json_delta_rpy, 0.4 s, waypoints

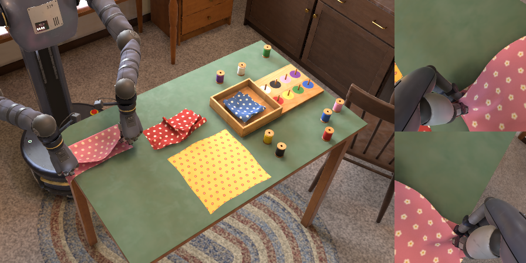R 664 -203 36, -38 11 -92, 93 6 -37, 0, tips 15 46 123, 22 52 126, 3 48 125, -13 47 122, -28 49 109. L 657 10 35, -38 -7 -92, -92 14 37, 0, tips 14 -46 125, 22 -53 126, 5 -51 127, -13 -47 122, -28 -49 110. Base. Camera 1647 -448 1310, -51 42 -75, 60 80 4

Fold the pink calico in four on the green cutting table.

{"right": {"position": {"x": 5.3, "y": -0.1, "z": -8.8}, "rotation": {"roll": -0.1, "pitch": -0.1, "yaw": -0.2}, "thumb": {"thumb_x": 4.4, "thumb_y": 27.8, "thumb_z": -15.2}, "index": {"index_x": -3.4, "index_y": -21.5, "index_z": -9.6}, "middle": {"middle_x": 2.1, "middle_y": -7.7, "middle_z": -4.5}, "ring": {"ring_x": 0.0, "ring_y": 0.3, "ring_z": -0.1}, "little": {"little_x": 0.5, "little_y": 0.8, "little_z": 0.0}}, "left": {"position": {"x": 4.4, "y": -0.3, "z": -8.8}, "rotation": {"roll": 0.2, "pitch": 0.4, "yaw": 0.0}, "thumb": {"thumb_x": 4.1, "thumb_y": -31.7, "thumb_z": -16.2}, "index": {"index_x": -3.5, "index_y": 22.5, "index_z": -10.5}, "middle": {"middle_x": 0.2, "middle_y": 11.1, "middle_z": -6.1}, "little": {"little_x": 0.1, "little_y": 0.0, "little_z": 0.0}}, "base": {"forward": -0.2, "left": 0.0, "turn_left": 0.0}}
